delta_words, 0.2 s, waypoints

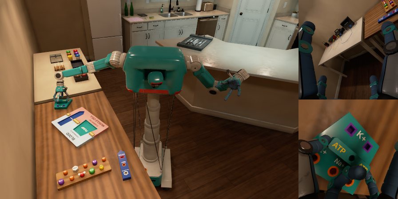R -721 1000 1393, 5 89 -46, -99 0 -11, 79, tips 0 -45 123, 94 0 110, 0 47 123, 17 0 79. L 509 651 1059, -68 14 -72, -72 3 69, 126, tips 0 73 123, 73 0 123, 0 -73 123, -73 0 123. Base. Camera 1904, 2 57 82, 100 -3 0

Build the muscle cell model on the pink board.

R up 20 close 14t500510499i500500500m500483498r500500501 L near 1 tipaway 0 B500500500
